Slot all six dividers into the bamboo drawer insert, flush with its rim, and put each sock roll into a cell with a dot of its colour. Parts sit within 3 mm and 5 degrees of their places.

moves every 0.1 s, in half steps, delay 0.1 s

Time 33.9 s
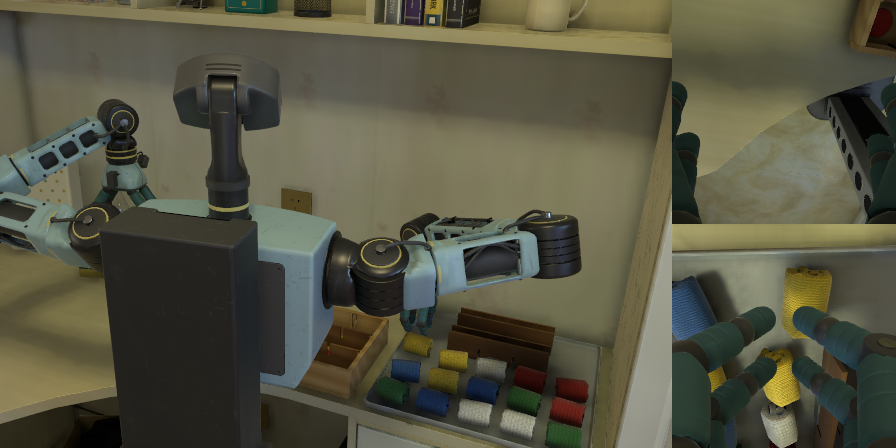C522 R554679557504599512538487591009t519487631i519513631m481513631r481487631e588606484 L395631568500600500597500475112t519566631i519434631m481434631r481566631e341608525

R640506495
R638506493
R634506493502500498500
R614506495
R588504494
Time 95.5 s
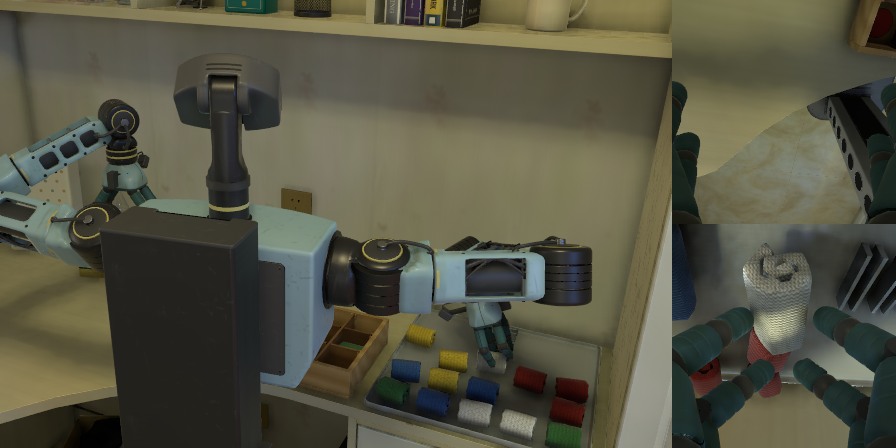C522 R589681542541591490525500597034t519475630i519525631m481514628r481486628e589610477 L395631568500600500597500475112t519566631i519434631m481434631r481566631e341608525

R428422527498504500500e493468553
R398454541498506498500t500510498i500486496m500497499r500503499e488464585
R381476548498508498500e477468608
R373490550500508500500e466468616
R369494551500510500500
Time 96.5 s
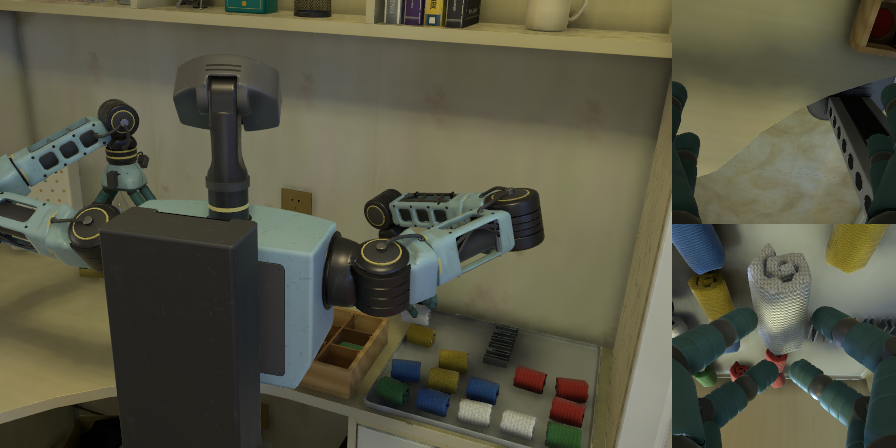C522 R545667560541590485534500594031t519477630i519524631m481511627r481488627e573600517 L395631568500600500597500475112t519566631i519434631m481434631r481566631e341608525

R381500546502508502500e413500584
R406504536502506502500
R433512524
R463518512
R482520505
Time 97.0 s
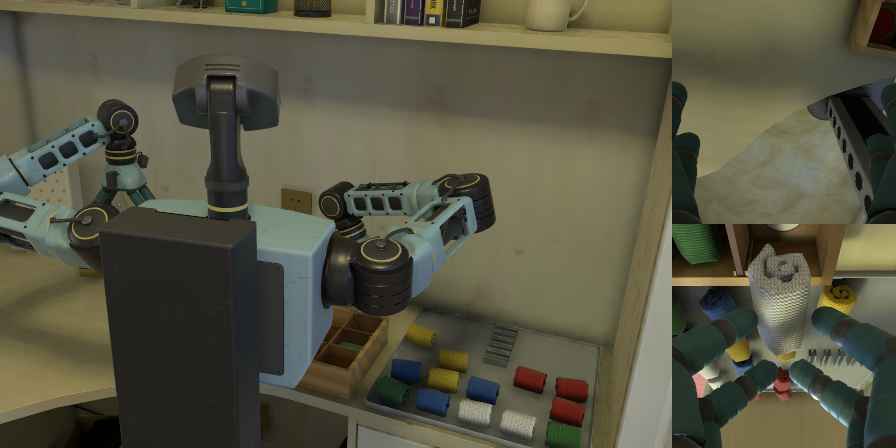C522 R524668569540590484538500592031t519477630i519524631m481511627r481488627e559601530 L395631568500600500597500475112t519566631i519434631m481434631r481566631e341608525

R494516500
hold
hold
hold
hold
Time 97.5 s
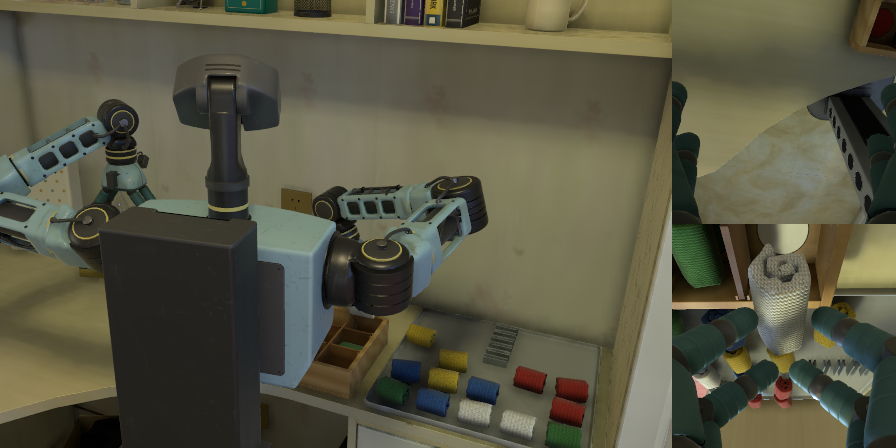C522 R523671569539591484538500592031t519477630i519524631m481511627r481488627e558602531 L395631568500600500597500475112t519566631i519434631m481434631r481566631e341608525

hold
hold
R504498496t500507499i500485496r500500501
hold
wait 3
R502516500500502500500
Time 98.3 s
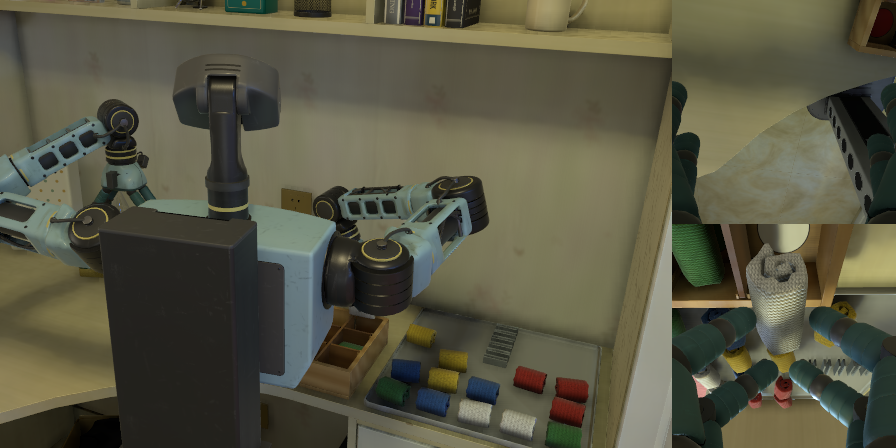C522 R523671569539591484538500592031t519476631i519523631m481511627r481488628e559602530 L395631568500600500597500475112t519566631i519434631m481434631r481566631e341608525

R500534500
R500548500
R500552498
R502544498
R502536498t500507498i500491497
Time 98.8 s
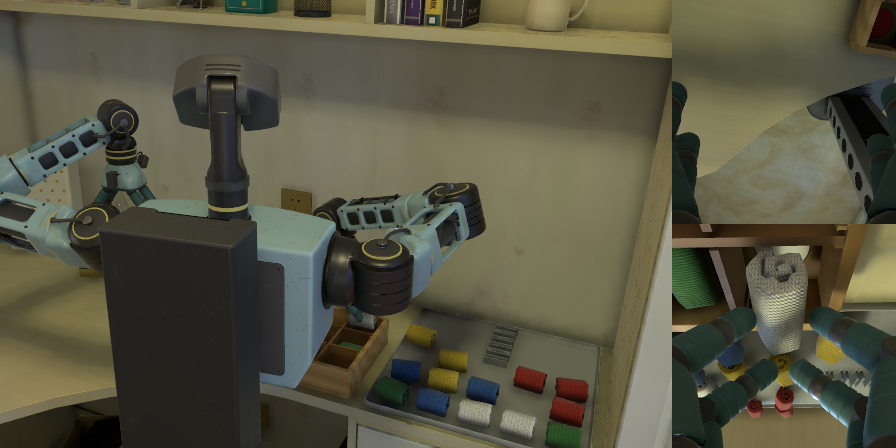C522 R523679569539590483539500592031t519476631i519523631m481511627r481488628e558607532 L395631568500600500597500475112t519566631i519434631m481434631r481566631e341608525

Rt500502499i500497499
Rt500499500i500501500m500501500r500499500
Rt500496500i500503500m500503500r500497500
Rt500495500i500504500m500506500r500494500
Rt500494500i500506500m500512502r500487502
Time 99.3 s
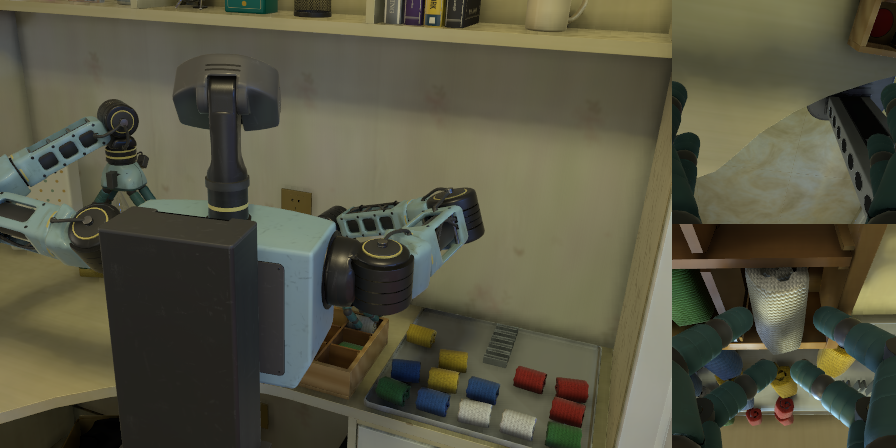C522 R523682570539590484539500592038t519472631i519526631m481514627r481486628e557608532 L395631568500600500597500475112t519566631i519434631m481434631r481566631e341608525

Rt500498500i500503500m500513503r500487502
Rm500511503r500490502
Rt500501500m500507502r500494501
Rr500496501
Ri500502501m500502501
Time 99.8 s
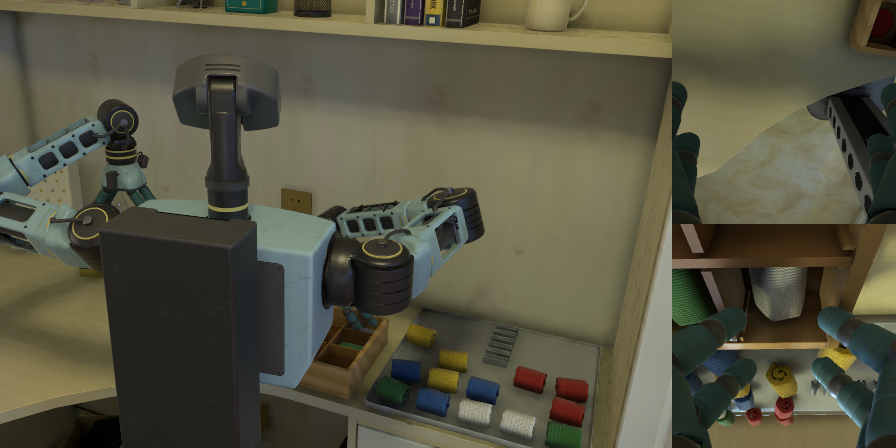C522 R523682569539591484539500592042t519470631i519528631m481528631r481471631e557608532 L395631568500600500597500475112t519566631i519434631m481434631r481566631e341608525

hold
Rm500501500
hold
R502502498
hold
R500498496t500506500i500495500m500494500r500505500
R497484492t500512500i500488500m500488500r500511500
R495468486500500504500t500512500i500488500m500488500r500511500e508480493
R490466475505500514500t500505500i500495500m500495500r500505500
R486474465510500525500t500504499i500494498m500494499r500506499
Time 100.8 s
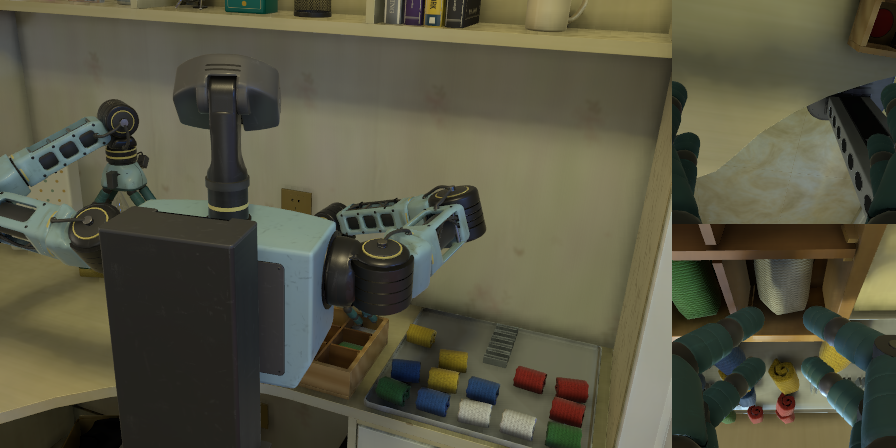C522 R522678568537592484539500592019t519482631i519518631m481518631r481481631e559606531 L395631568500600500597500475112t519566631i519434631m481434631r481566631e341608525

R481488453514498535500t500503500i500497500m500496500r500504500
R476498445517498539500i500497500
R474504442517498541500i500497499m500497499r500503499
R474504442515498539500i500499500m500500501r500501500
R477504449512500533500t500503499i500496499m500496499r500504499
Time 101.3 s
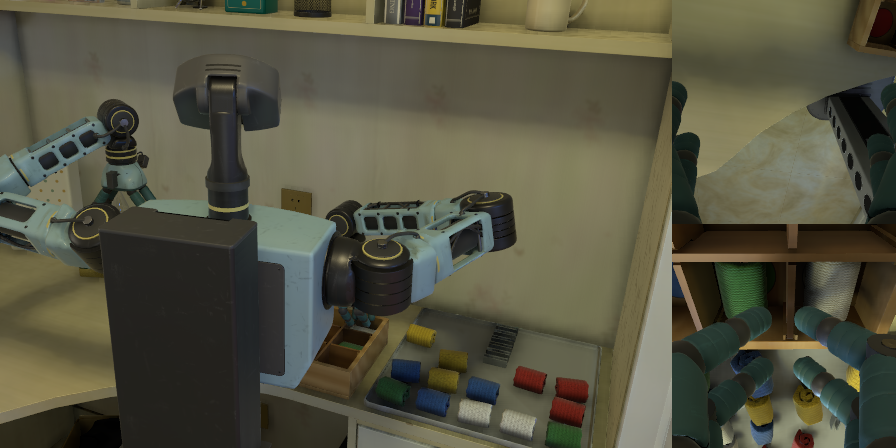C522 R516678558512599496537499593012t519485631i519514630m481514631r481485630e572607519 L395631568500600500597500475112t519566631i519434631m481434631r481566631e341608525

R483502461508500526500t500499500i500501501m500501501r500498501
R490502477505500516500t500500501m500501500r500500501
Rt500499501i500502501r500499501
R498500494500500504500
hold
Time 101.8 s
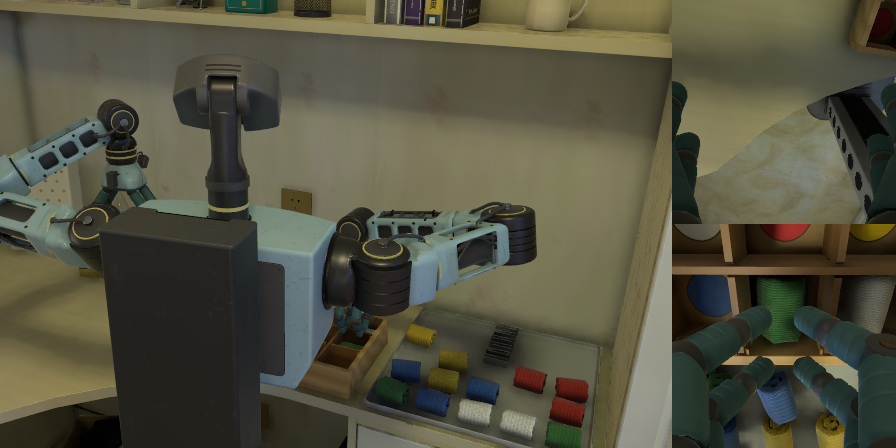C522 R514678553500600500537500593013t519485631i519514631m481514631r481485631e577609513 L395631568500600500597500475112t519566631i519434631m481434631r481566631e341608525

R500500498
hold
R502508498
R502524498e494504506
R502538498
R502542498
